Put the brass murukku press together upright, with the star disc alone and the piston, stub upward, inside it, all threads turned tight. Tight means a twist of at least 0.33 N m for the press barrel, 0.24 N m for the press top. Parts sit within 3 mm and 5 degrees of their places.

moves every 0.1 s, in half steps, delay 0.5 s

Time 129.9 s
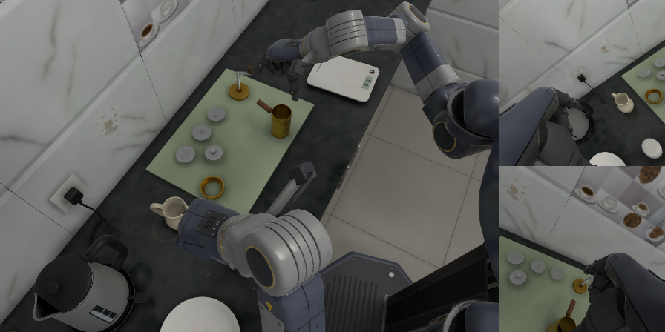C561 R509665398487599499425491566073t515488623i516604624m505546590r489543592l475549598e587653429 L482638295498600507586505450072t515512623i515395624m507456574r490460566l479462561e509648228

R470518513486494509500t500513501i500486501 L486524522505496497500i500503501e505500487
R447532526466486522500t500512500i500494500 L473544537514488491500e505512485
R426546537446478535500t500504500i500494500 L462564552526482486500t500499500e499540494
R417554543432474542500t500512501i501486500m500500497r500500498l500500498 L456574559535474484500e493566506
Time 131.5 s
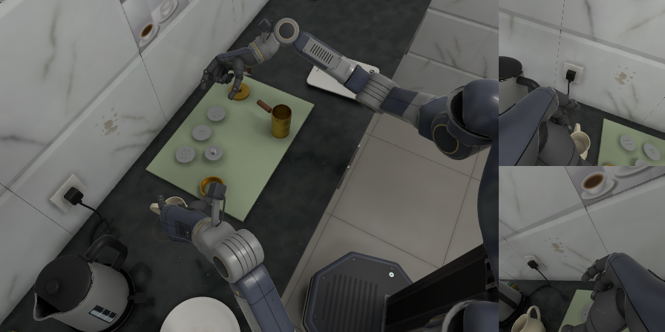C561 R472686412462543418409500542046t515506624i515589625m506543575r490540566l479539560e582696415 L457680331493562578600501509064t515507624i515400625m507456574r490460566l479461560e516693235

R503498495
hold
hold
hold
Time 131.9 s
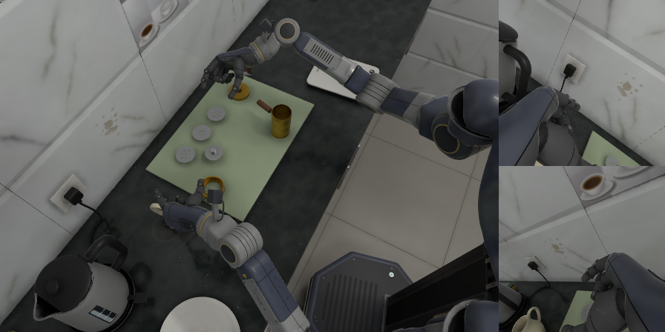C561 R472686412461542418410500543046t515506624i515588625m506543575r490540566l479539560e582696415 L450694343479544587597500524064t515506624i515400625m507456574r490460566l479461560e525708245

hold
L501498496
R503496495 L501496496
hold
hold
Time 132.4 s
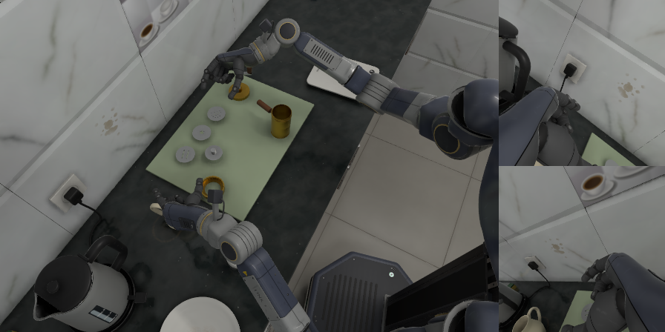C561 R472686412461542418410500543046t515506624i515589625m506543575r490540566l479539560e582696415 L450695344477543588597500525064t515506624i515400625m507456574r490460566l479461560e526709246

hold
hold
R502496498e483510487
Re474518475
Re471518472
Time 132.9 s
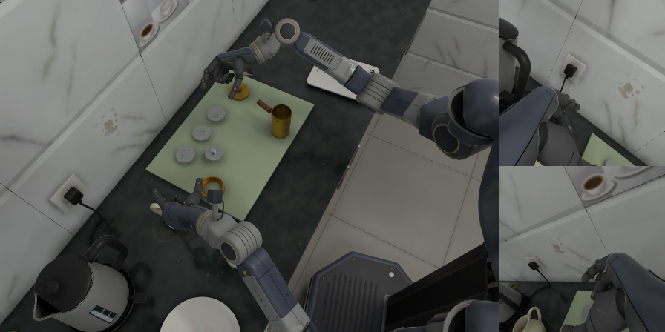C561 R472686412461542418410500543046t515506624i515588625m506543575r490540566l479539560e582696415 L450695343477543588597500525064t515506624i515400625m507456574r490460566l479461560e526709246

Re471516472
Re471514472
Re469510472
Re474506477
hold
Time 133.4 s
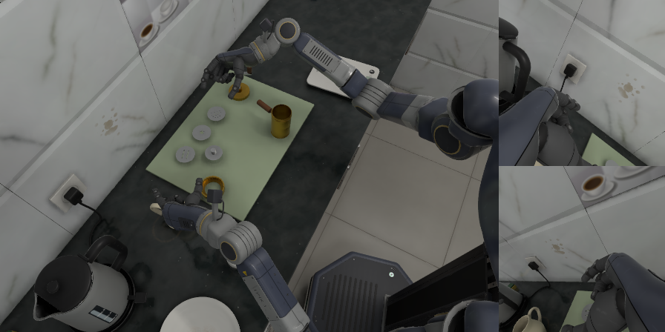C561 R472686412461542418410500543046t515506624i515588625m506543575r490540566l479539560e579699412 L450695343477543588597500525064t515506624i515400625m507456574r490460566l479461560e526709246

hold
R496516499505504497500 L516498500500498500500
R488538503511508495500 L534500505498494498500
R478566503522520489500 L558516513491486498500
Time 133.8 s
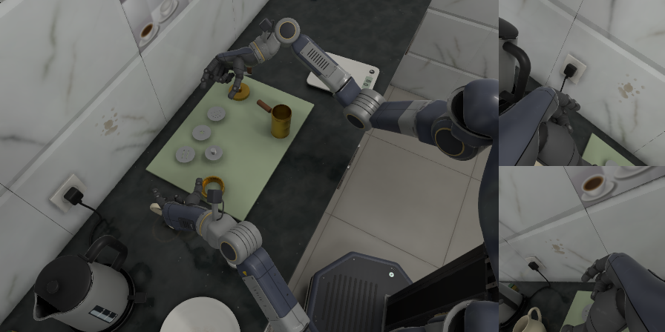C561 R472686412461542418410500543046t515506624i515588625m506543575r490540566l479539560e574702406 L450695343477543588597500525064t515506624i515400625m507456574r490460566l479461560e526709246

R470590505532532480500 L575534522487478495500
R466602502541540472500 L576556528482470492500e517518549
R464604502545546465500 L568574528479464488500e509508559
R462602503541544464500 L554586529477460487500e505500569
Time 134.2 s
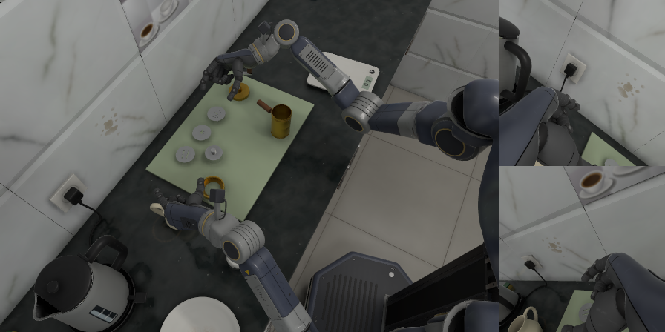C561 R471689412460545420410500545046t515506624i515588625m506543575r490540566l479539560e572703404 L452695344476543587597500526064t515506624i515400625m507456574r490460566l479461560e527710246

R462594503534538470500 L538592530478460486500e501490576
R470574503524526478500 L520588534483466487500e498484572
R482548502511514487500 L506582534486474491500e498482566
R494522501505506495500 L497560523490484494500
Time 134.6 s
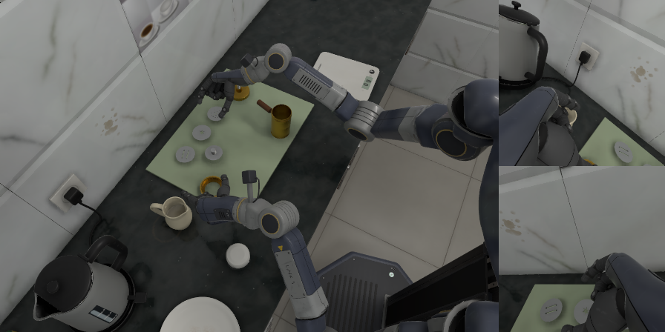C561 R463710415454570446424501565046t515506624i515588625m506543575r490540566l479539560e574708400 L466705349464554576590499544064t515506624i515400625m507456574r490460566l479461560e531714254

L495534513495492495500
L497512505
hold
L502500498
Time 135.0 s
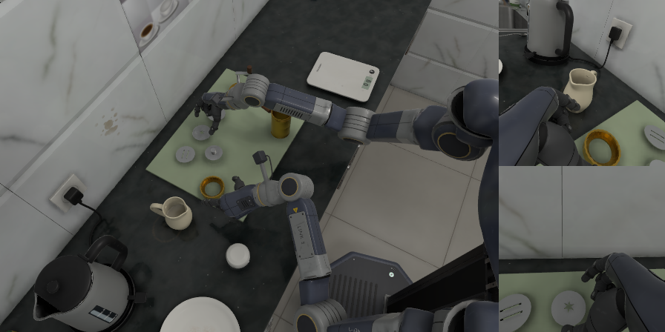C561 R456730417460588473441499581046t515506624i515588625m506543575r490540566l479539560e568707396 L472725355451568555575499566064t515506624i515400625m507456574r490460566l479461560e532713270

hold
L500500500t500496500i500504500
L495506505t500492502i500507502m500500499r500499499l500500499
R502498498 L488512511t500497500i500502500m499500500r500499500
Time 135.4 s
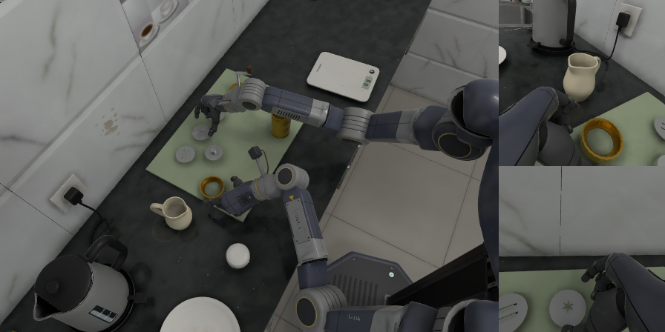C561 R456732417461589475443498582046t515506624i515588625m506543575r490540566l479539560e567707395 L471732358450571550571500571064t515506624i515400625m507456574r490460566l479461560e532711277

L479520517t500493501i500506501m500500499r500500499
L476524522t500485501i500515501m500500497r500500497l501500498
L480520519t501474500i501523500l501500497
L489510513t501477499i501519498m500500497r500500497
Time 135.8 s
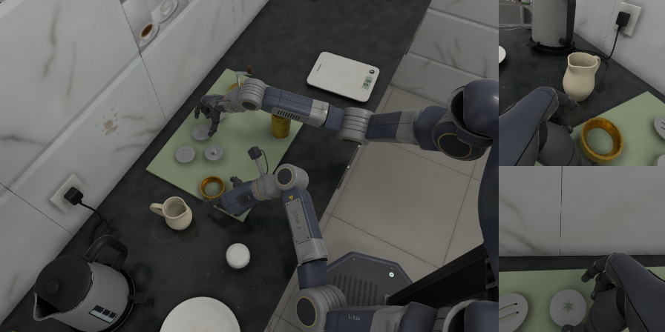C561 R456732417461589475443498582046t515506624i515588625m506543575r490540566l479539560e567707395 L471733359450571550571500571060t515504624i515403626m507456574r490460566l478461560e532711277

L495508503500502500500t500482500i501512499m500500497r500500497l501500498
Lm500500497l501499498
Lt498486500i500510500m500500497r500500497l500499498
Lt498492500i500505500m500500497l500500498
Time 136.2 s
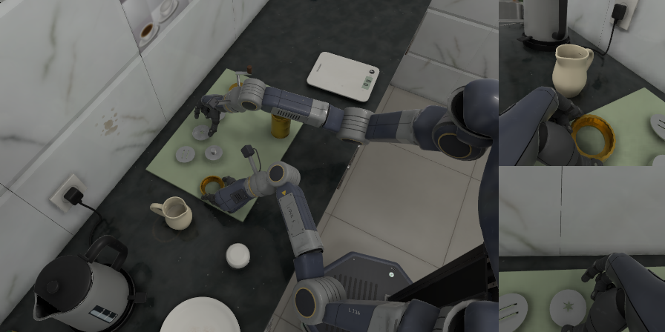C561 R456732417461589475443498582046t515506624i515588625m506543575r490540566l479539560e567707395 L466738363450571550571500571045t516495626i515415628m506456572r490460564l479461558e532708281

L501504496t497497500i500501500m500500497r500499497l500500498
L511504495t498499500i500499500m500500497l500499498
L521502495i500499499r500499498l500499498
L532498497t500501499i500499499m500499499r500499499l500499499
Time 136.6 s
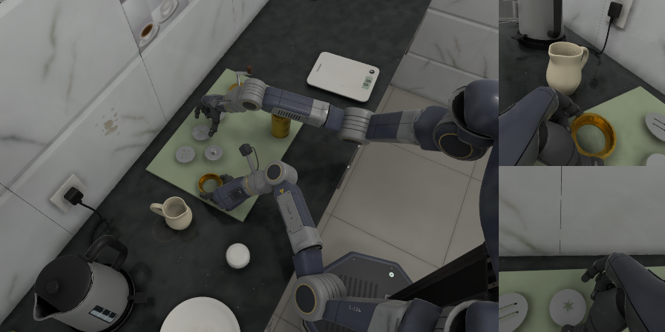C561 R456732417461589475443498582046t515506624i515588625m506543575r490540566l479539560e567707395 L465738365451570551572500570044t517494626i515414628m506456568r490460561l479460555e531707283

L540494497t501510499i500491498m500502508r500502506l501503505
L540494497i500490498r500501505l501502508
L530498495m500501507l500501506
L514500497i500499500m500499504r500500502
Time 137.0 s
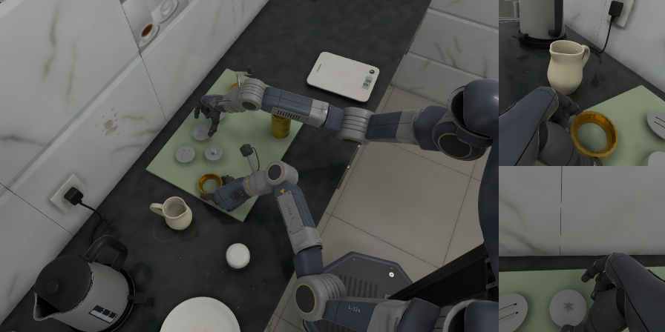C561 R455732417461589475443498582046t515506624i515588625m506543575r490540566l479539560e567707395 L466739364451571551571500570045t515493626i515412627m506456564r490459557l478459552e532708283

Lr500500502l500500501
Lr500500502
Lt500503499i500498500r500500502
L494498493500500498500t500505500i500495500r500500502
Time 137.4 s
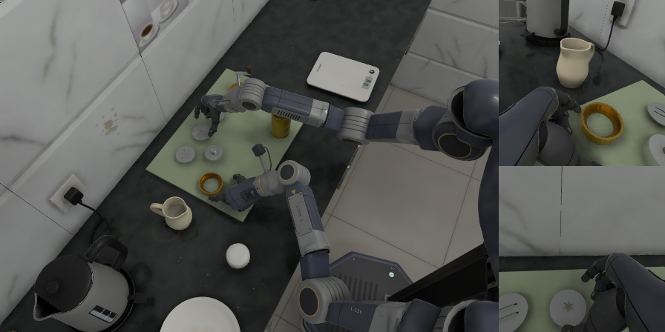C561 R456732417461589475443498582046t515506624i515588625m506543575r490540566l479539560e567707395 L474738364451571551572500570057t515502625i515403625m506458571r490460562l479461558e534710282

L485496487497500497500
L472496492493500495500
L460498505490500492500
L464498514492500492500
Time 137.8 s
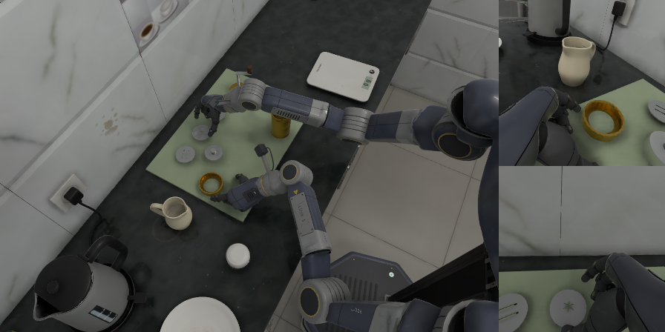C561 R456732417461589475443498582046t515506624i515588625m506543575r490540566l479539560e567707395 L475739364451571551571500570058t515503625i515403625m506457574r490460564l479461559e535711282

L477498515494500493500
L486498511495500495500
L488496509
L493498506
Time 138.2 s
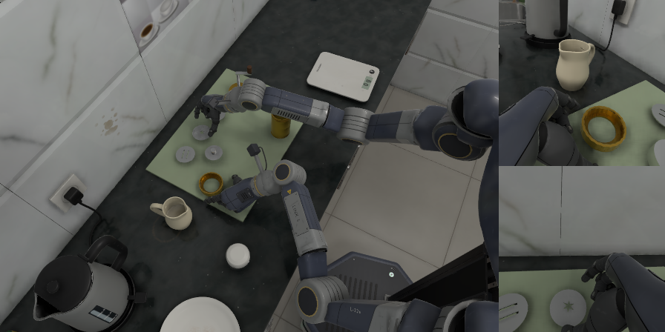C561 R456732417461589475443498582046t515506624i515588625m506543575r490540566l479539560e567707395 L470739363453574548571500570066t515508624i515398625m506457574r490460566l479461559e533710282

hold
hold
Lt500498500i500503500
Lt500490500i500511500
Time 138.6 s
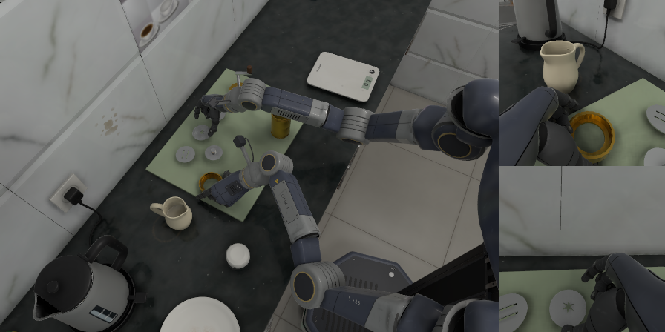C561 R456732417461589475443498582046t515506624i515588625m506543575r490540566l479539560e567707395 L464739367457579544571500570065t515508624i515398625m506457574r490460566l479461559e531704288

Lt500488500i500513500
Lt500489500i500512500
Lt500489500i500506500
Lt500498500
Lt500493500i500509500m500500498r500500499l500500499
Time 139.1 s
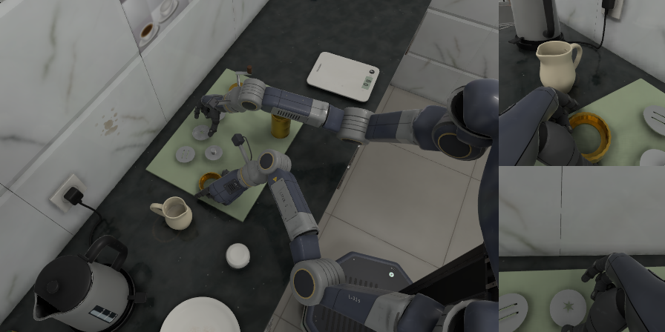C561 R456732417461589475443498582046t515506624i515588625m506543575r490540566l479539560e567707395 L464739367457579544571500570064t515507624i515399625m506457574r490460566l479461559e531702290

L503498497t500487500i501515500m500500497r500500497l501500497
L518498496t500485500i501516500m500500497
L534498494t500484499i501516499m500500497r500500497l501499497
L543498492m500500497r500500497
L545498492m500500497r500500497l500500498
L538498494t501484500m500500497r500500497l500500498
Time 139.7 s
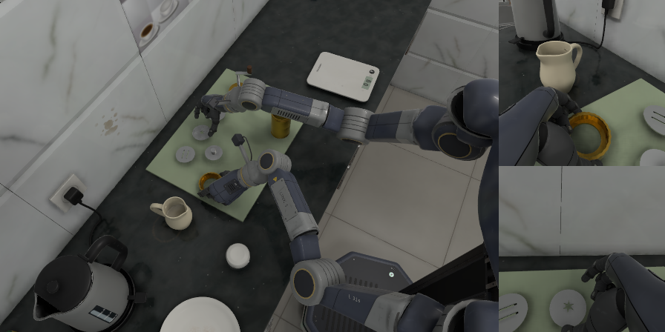C561 R456732417461589475443498582046t515506624i515588625m506543575r490540566l479539560e567707395 L464739367456579544571500570046t516495624i515412625m506457574r490460566l479461559e531702290

L528498496
L516498496m500500497r499499497l500499498
hold
L502498498
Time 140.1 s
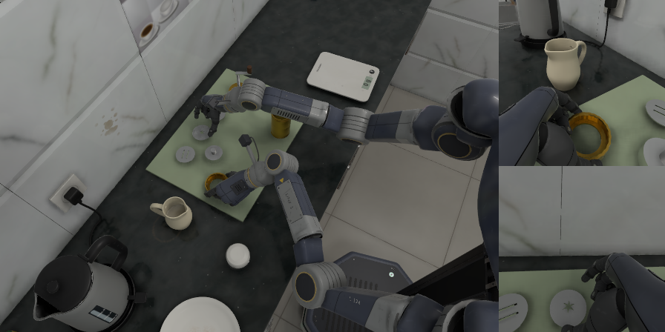C561 R456732417461589475443498582046t515506624i515588625m506543575r490540566l479539560e567707395 L470739367457579544571500570045t515495624i515413625m506457569r491460561l479460556e532705288

Lm500499498r500499499l500499499
R502500498 Lt501488500i501512500m500499499
R497512495 Lt500496500i500504500
R492526490 Lt500501500i500499500m500501501r500501501l500501501
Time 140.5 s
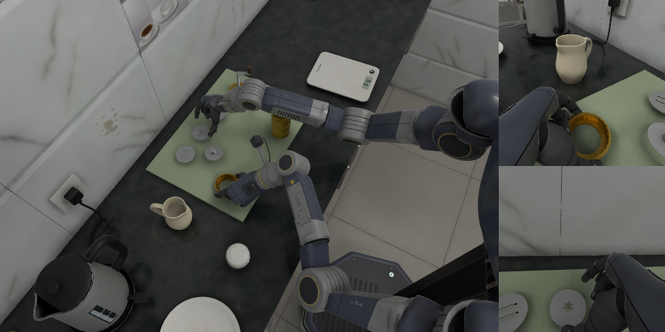C561 R456732417461589475443498582046t515506624i515588625m506543575r490540566l479539560e567707395 L476739366457579544571500570045t515495624i515413625m506457566r490460558l479460553e534708287

R492530490 Lt500502500i500498500
R493524489 L503496497t500503500i500497500
R496516493 L506490492t500504500i500496500
R497510495 L511484487t500509500i500490500m500500505r500500502l500500502
L518472480t500507500m500500506r500499505e493502485
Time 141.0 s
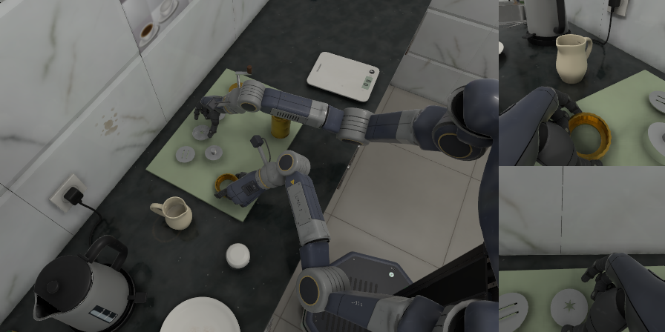C561 R455734417461589475443498582046t515506624i515588625m506543575r490540566l479539560e567707395 L476739366457579544571500570047t515496624i515413625m506456564r490459557l478459552e534708287

R501502496500502500500 L523464474m500500506r500500504l501501505
L519468477500500498500m500499505r500501503
L513478485r500501503l501501504
L506490492l500500502
